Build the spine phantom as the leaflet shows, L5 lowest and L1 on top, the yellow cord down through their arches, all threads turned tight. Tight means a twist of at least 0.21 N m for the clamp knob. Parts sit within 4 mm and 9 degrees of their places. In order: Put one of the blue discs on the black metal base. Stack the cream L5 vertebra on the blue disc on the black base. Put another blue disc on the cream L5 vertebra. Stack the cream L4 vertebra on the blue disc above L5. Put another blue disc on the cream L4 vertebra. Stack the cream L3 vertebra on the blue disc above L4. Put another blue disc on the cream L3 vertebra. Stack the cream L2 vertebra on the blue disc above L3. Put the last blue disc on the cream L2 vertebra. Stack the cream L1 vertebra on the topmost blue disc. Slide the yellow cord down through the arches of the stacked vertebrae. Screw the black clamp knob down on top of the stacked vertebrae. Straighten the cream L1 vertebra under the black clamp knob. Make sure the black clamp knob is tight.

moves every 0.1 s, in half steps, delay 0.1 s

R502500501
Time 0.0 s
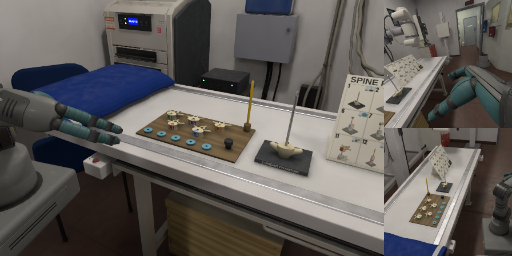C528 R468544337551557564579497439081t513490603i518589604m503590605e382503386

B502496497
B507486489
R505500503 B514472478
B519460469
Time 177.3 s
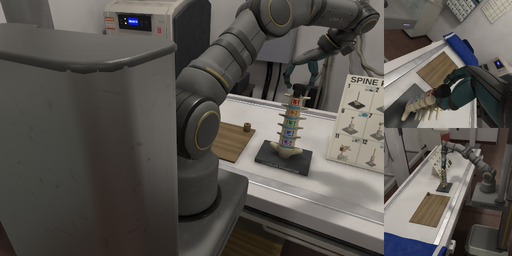C528 R584563436500600500413500549036t513515604i520564605m506564606e539514391

R500500500500518500500t500502500i499500500m500499499
R502500501500554500500t501507498i499501499m499498497e463460491
R502500501500594500500t501513496i499498498m499495496
R500498500500618500500t501510497m499495498
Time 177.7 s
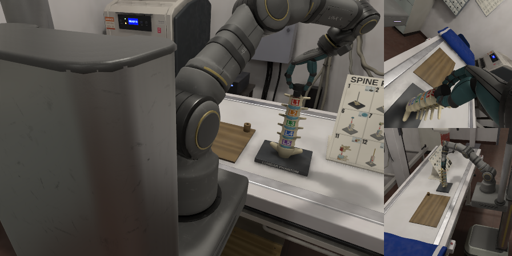C528 R584563436500600500422500562027t513519605i520558605m506559605e536510390

R498498499501626498500t501511497i499496499
R498498499501626498500t502512497i499495499m500495499e408434455
R498498499500626500500t502513497i499494499m500494498
R500498500500626500500m500493498
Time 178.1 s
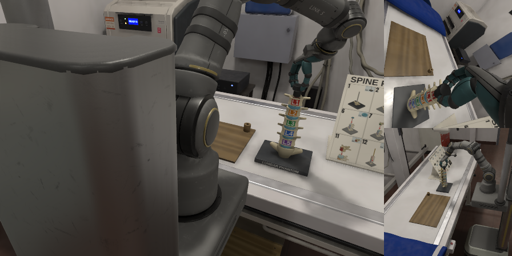C528 R584564436500600500490501599025t512521604i520558605m505559605e520496382

R500500500500626500500t503514497i499492499m500491498
R500502500500626500500e414500519
R500502500498626499500
R500498500499626497500
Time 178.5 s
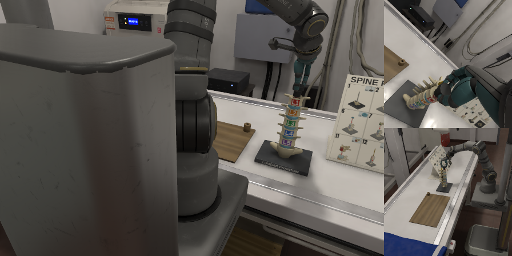C528 R584564436498600500567501574024t513522604i521559605m505559605e505491378

R502496501498626496500
R502498501498628496500
R502498501497628498500t499511497i498493498m500493498
R500498500498628499500t499510497i499494498m500494498
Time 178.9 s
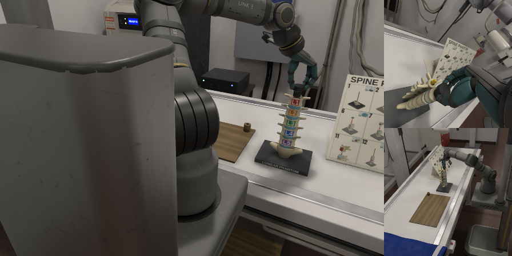C528 R584563436499600501600501501024t514521604i521558606m505558605e487509401

R500500500500628500500t500512497i499493498e570594561
R501500498500628500500t501514496m500493497
R499500497500620500500t501515496m500492497
R499500497500580500500i498493498
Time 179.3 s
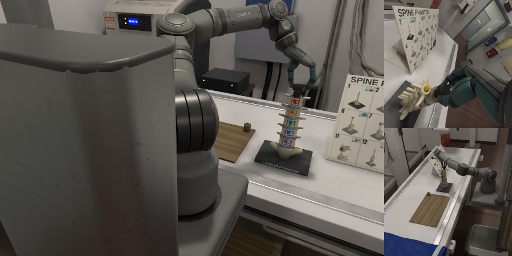C528 R584564437500600500568500426025t512521604i521558605m505558605e498528414

R499498497500536500500
hold
hold
hold
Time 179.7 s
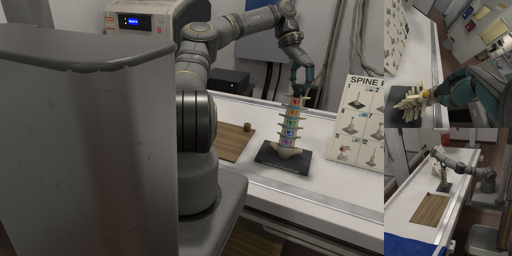C528 R584564437501600500537499407024t512521604i520558605m505558605e509531414

R501498498500500500500
hold
hold
hold
R501498498500500500500
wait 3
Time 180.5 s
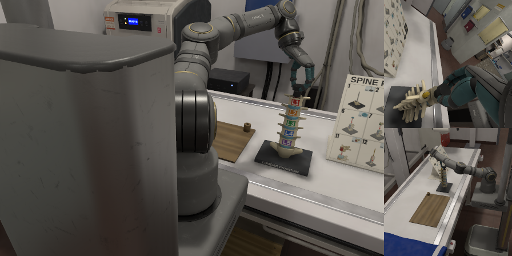C528 R584564437501600499537499407024t512521604i520558605m505558605e510531414

R499498497502494501500t502511497i499495499m500495498
R498498499502484501500t500503500i500499500m500499500
R498498499502450501500t500499500i500501500m500501500
R498498499502416501500t499499500i500501500m500501500
R498498499500392500500t499498500i500502500m500502500e395454478
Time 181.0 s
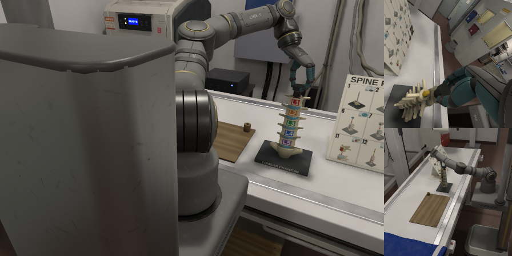C528 R584564437500600500548500413027t513519605i520559605m505558605e505529414

R500500500498386499500t499498500i500502500m500502500
R501500498498384499500t500495500i500505500m500506500
R501500498498384499500i500505500
R501500498500384500500i500503500
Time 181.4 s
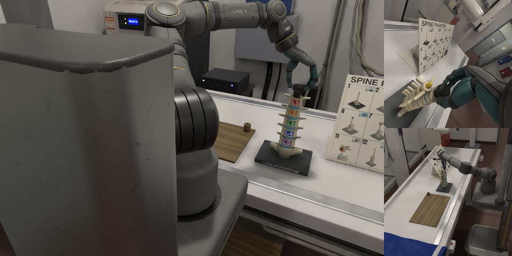C528 R584563437500600500594500467032t512517605i520562605m505562605e488518408

R501500498500386500500m500501500
R503502499500386500500e577392379
R503502499500386500500
R503498499501384498500
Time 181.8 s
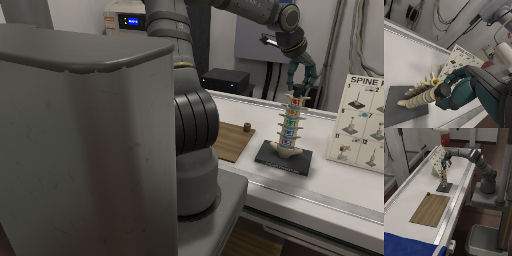C528 R584564436499600499592501540039t512514604i520565605m505565605e494497389

R503490499503384499500
R502490501503384499500e571506493
R503494502503384499500e566526530
R503500502502384501500
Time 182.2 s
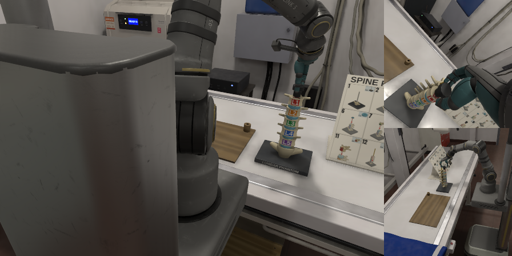C528 R584564436500600499539501592039t512514604i520565605m505565605e511491376

R502500501501384503500
R503502499501384503500
R501502498501384503500
R501502498499384502500
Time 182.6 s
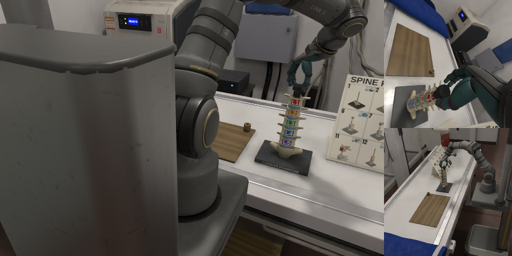C528 R584563437501600500465501594039t512514604i520565605m505565605e525499384

R501502498499392502500
R501502498499428502500
hold
R498498499500492500500
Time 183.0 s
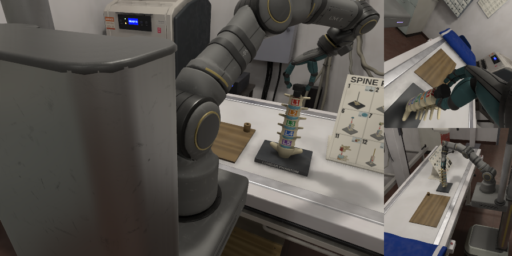C528 R584564437500600500414500551039t512514604i520565605m505565605e539513390

hold
hold
R500500500500506500500t501506500i500494500m500494500
R500500500500510500500t501512500i500489500m500489500
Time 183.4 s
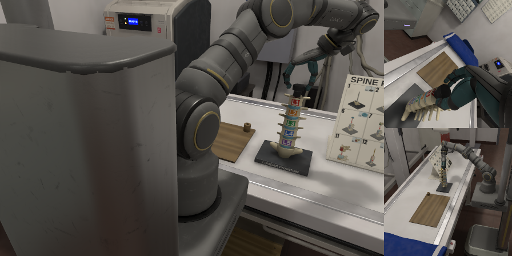C528 R584563436500600500412500548039t512514604i520565605m505565605e540514390

R500498500500510500500t500512500i500488500m500488500
R500498500500516500500t500503499i500499499m500499499
R502500501500550500500t501509498i499500499m500498498e465460492
R502500501500588500500t502515495i499497498m500495496
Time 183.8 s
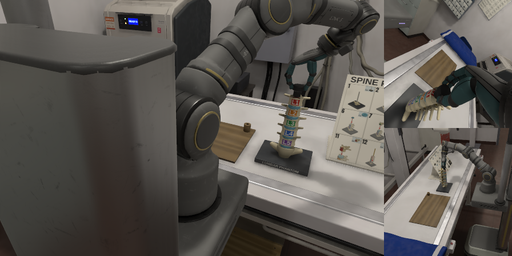C528 R584563436500600500416500554026t512519605i521557606m505558606e538512389

R500498500500612500500t502515496i499495499
R498498499501618498500t502516496i499492499m500492498
R498498499501620498500e411436457
R500498500501620498500i499492498
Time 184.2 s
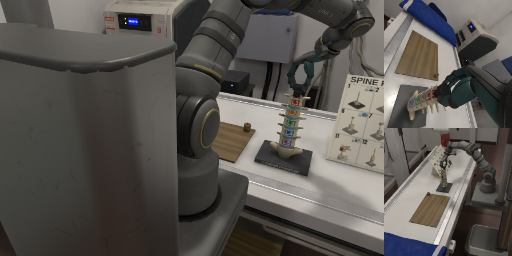C528 R584564436500600499465501594025t512521604i520558605m505558605e526499384

R500500500500620500500
R500500500500620500500t503516496
R498502499500620500500e428486494
R500502500500620500500
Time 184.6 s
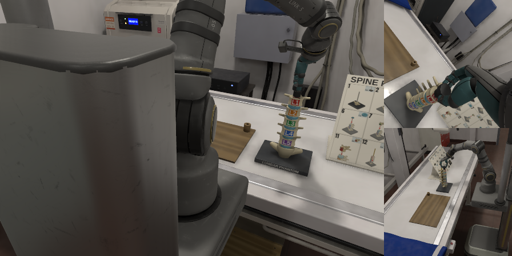C528 R584564436499600499542501591024t512522604i520558605m506559605e511491377

R500502500498620499500
R500498500499620497500e389588626
R500498500498620496500
R502498501498620496500
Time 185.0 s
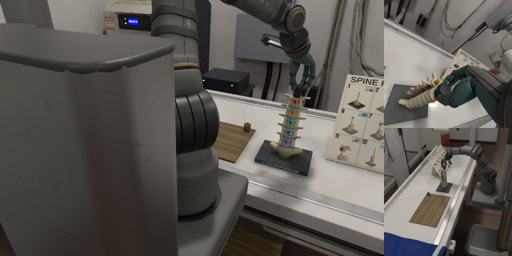C528 R584564436498600500594501534024t513522604i521559605m506559605e494497390

R502498501498620499500
R500498500498620499500
R501500498500620500500
R501500498500614500500
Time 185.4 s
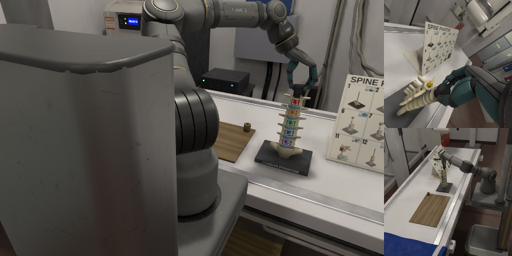C528 R584564437500600500590500457024t513522604i521558605m506559605e490520409

R499500497500576500500
R499500497500536500500
hold
hold
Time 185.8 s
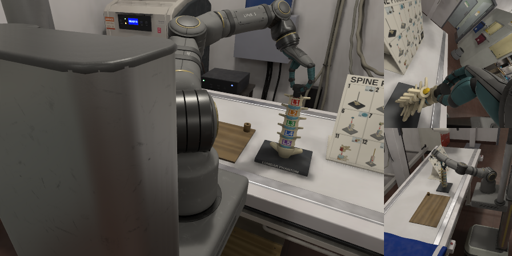C528 R584564437501600500556500417024t513521604i521558605m506558605e502528414

hold
R501498498500494500500t501508498i499496499m500496499
R501498498500484500500t499500500i500499500m500499500
R501498498502446501500t500499500i500501500m500501500e449480491
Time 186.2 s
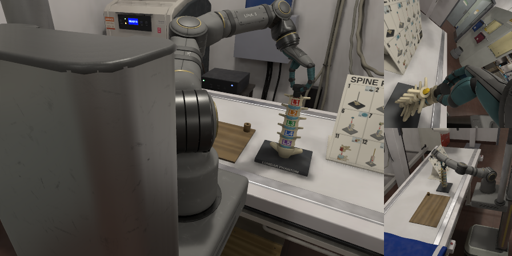C528 R584564437501600500556499417025t514521604i520558605m506558605e502528414

R500498500501408503500t500499500i500502500m500502500
R498498499500384500500t500499500i500503500m500503500
R499500497498376499500t500498500i500503500m500503500
R501500498498374499500t499494500i500506500m500506500
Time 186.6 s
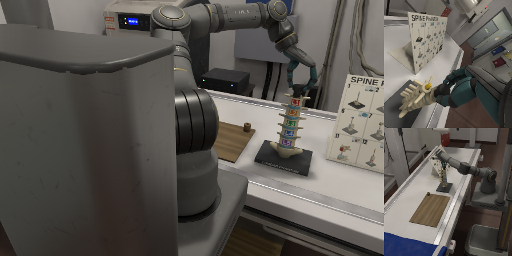C528 R584563437499600500589501454029t514519605i521561605m506561606e490520410

R501502498500376500500t499495500i500504500m500504500
R501504498500376500500
R501504498500376500500e603400369
R503498499500376500500
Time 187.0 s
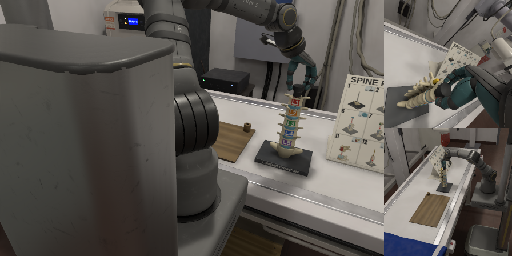C528 R584564436499600499594501533039t513514605i521565605m506565606e493498390

R504492500503376499500
R504490500503376499500
R503492502504374500500
R502498504502374501500e577544547
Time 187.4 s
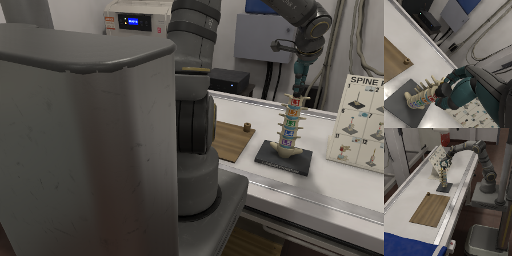C528 R584564436500600498541501591039t513514605i521565605m506565606e511490376

R503500502502374501500
R503502499501374503500
R501502498501374503500
R501502498501376503500
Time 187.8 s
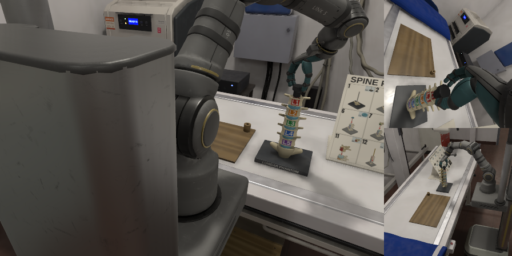C528 R584563437501600500460501592039t513514605i521565605m506566606e526500384

R501502498499384502500
R499502497499422502500
R499500497
hold
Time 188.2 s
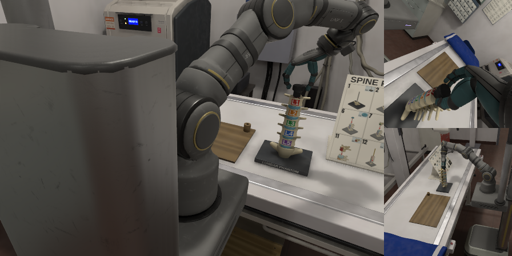C528 R584564437501600500409501542039t513514605i521565605m506566606e541515390

R500498500500500500500
hold
hold
R500500500500504500500t500507500i499494500m500494500
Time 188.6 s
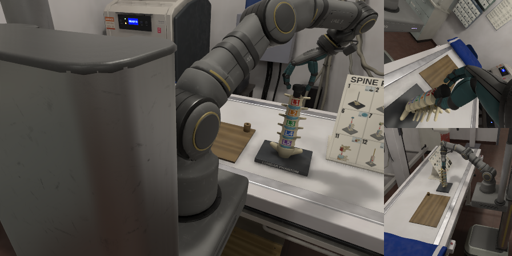C528 R584564436500600500408500539039t513514605i521565605m506566606e542516390

R500500500500508500500t500513500i499489500m500488500
R500500500500510500500i500488500m500487500
R500498500500518500500t500503499i500500499m500500499
R500500500500552500500t501508497i500501499m499499497e465456492
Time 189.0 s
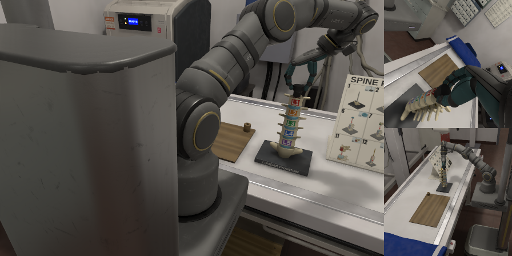C528 R584564436500600500410500543026t513519605i520557606m506558607e541515390

R500500500500592500500t501515495i499498498m499496496
R500498500500618500500t502516496i499495499m499495498
R498498499500626500500t503516496i499493499m500493499
R497498501501628498500
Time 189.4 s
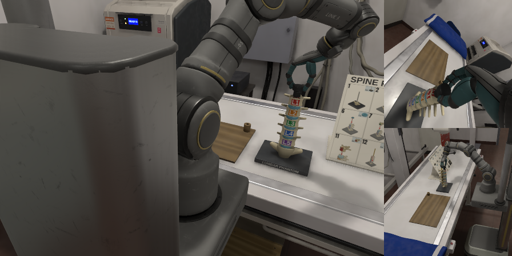C528 R584564436500600499441501581025t512521604i520558605m505559604e532504387

R497498501501628498500m500493498e409440454
R498498499500626500500
R498500499500626500500
R498500499500622500500
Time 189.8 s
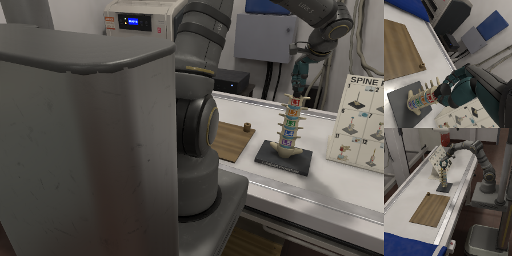C528 R584564436500600499520501598025t512521604i520558605m505559605e515492378

R500502500501618498500e421504530
R500502500501618498500i499491497m500491497
R499498502499624497500
R501496503499626497500
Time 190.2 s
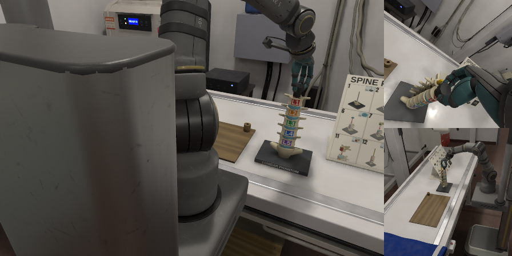C528 R584564436499600500584501555024t513522604i520559605m505559605e501492382

R501496503499628497500
R502496501499626497500
R502498501498624499500
R501498498498590499500
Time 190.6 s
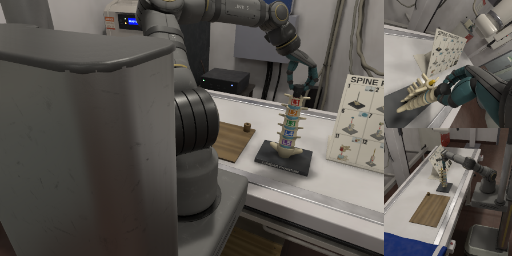C528 R584564437500600501597501475024t513522604i521559605m506559605e488514405

R501498498498546499500
hold
Ri498492499m499493498
hold
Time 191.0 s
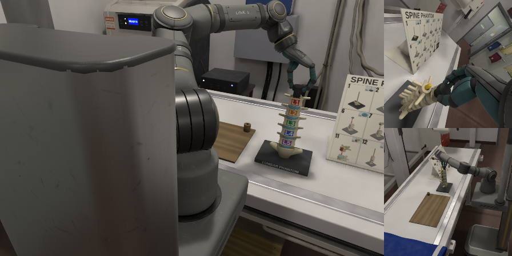C528 R584564437501600500579500439024t513522604i521559605m506559605e493522411

hold
R501498498500496500500t501513496i499493498m500494498
R501498498500486500500t501505499i500497499m500498499
R501498498500452500500t500499500i500501500m500501500e470474481
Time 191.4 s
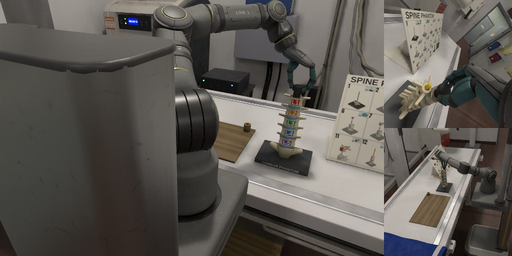C528 R584564437501600500580500440025t513521604i520559605m505558605e493522411

R501498498500416500500
R501498498500394500500t499499500i500502500m500502500
R501500498500388500500t499498500i500503500m500503500
R501502498500386500500t499495500i500505500m500505500
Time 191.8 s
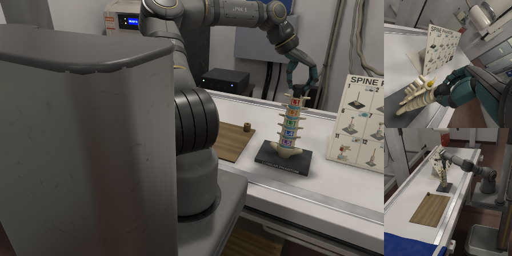C528 R584564437500600500598500481028t514520604i520561605m505560605e487513404

R501502498500386500500t500494500
R501502498500386500500t500496500i500502500
R503498499500386500500t500498500e601448401
R504492500501386498500
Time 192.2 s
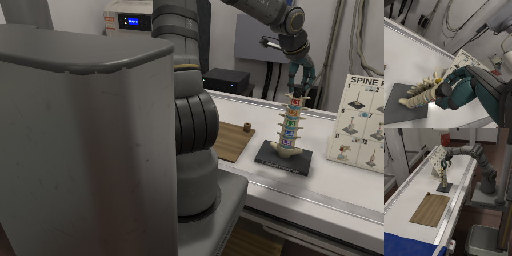C528 R584565436499600499585501553038t513514605i520565605m505565605e500493382

R503492502501386498500
R502494504503386499500
R502498501502386501500
R502500501501384503500
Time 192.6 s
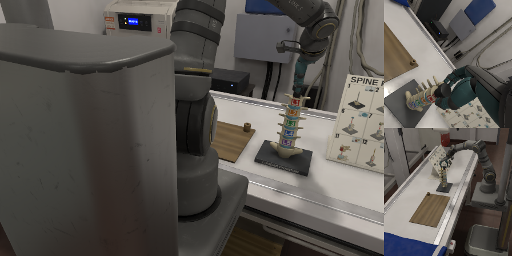C528 R584564436501600499527501596038t513514605i520565605m505565605e514491376

R503500499501384503500e581560552
R503502499501386503500
R500502500501386503500
R500502500499386502500
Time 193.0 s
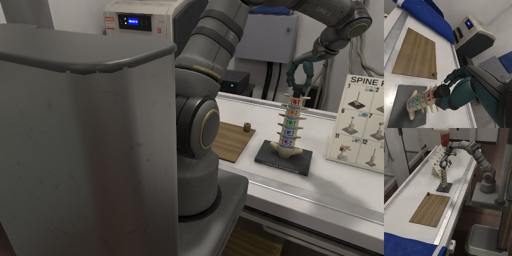C528 R584564437501600500453501588038t513514605i520565605m505565605e528501385

R501502498499394502500
R501502498499430502500
R499500497499468502500
R498498499
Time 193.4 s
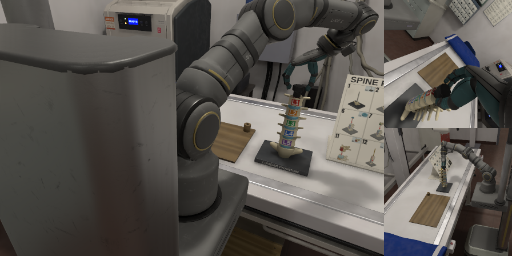C528 R584564437500600500409500541038t513514605i520565605m505565605e541516390

R500498500500500500500
hold
R500498500500502500500t500506500i500494500m501495500
R500498500500506500500t500512500i500489500m501489500
R500500500500510500500t500512500i500488500m500488500
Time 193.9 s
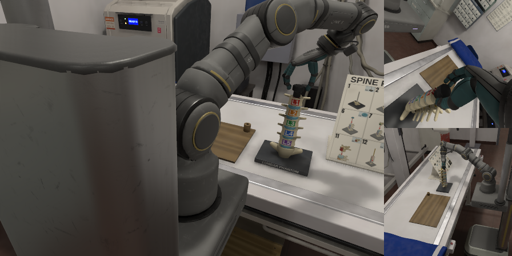C528 R584564436500600500407500538036t513515605i520564605m505564605e542517390

R500500500500512500500t500501500i500501500m500501500
R500500500500532500500t500507498i499501499m499500499
R502500501500568500500t501513496i499498498m500497497
R500500500501598498500t502515495i499494498m500495497e432422476
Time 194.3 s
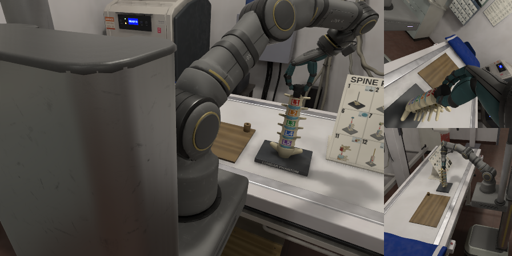C528 R584564436500600500412500547027t513519605i520559605m505560605e540514389

R497498501501612498500t502516496i499491498m500492498
R497498501500614500500
R500498500500614500500
R500498500500616500500t504516496
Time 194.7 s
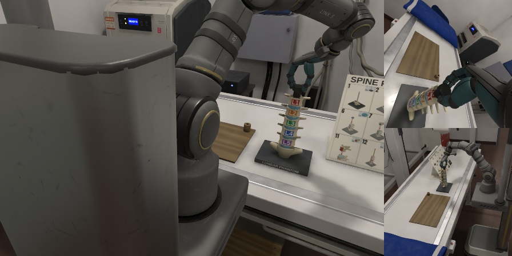C528 R584564437500600500462500592025t511521604i520557605m506558605e527500384

R500498500500616500500
R500498500501614498500
R498500499500612500500e435478482
R498502499500612500500
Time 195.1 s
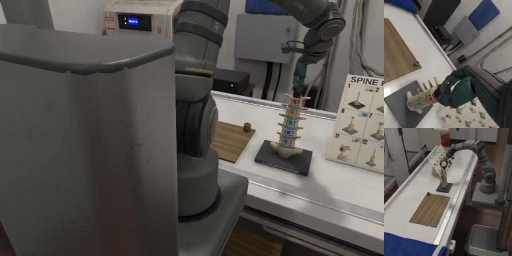C528 R584564436500600499536501593024t512521604i520558605m506558605e513491376

R500502500498612499500e414520561
R500500500499614497500
R500498500498614496500
R502498501499616497500
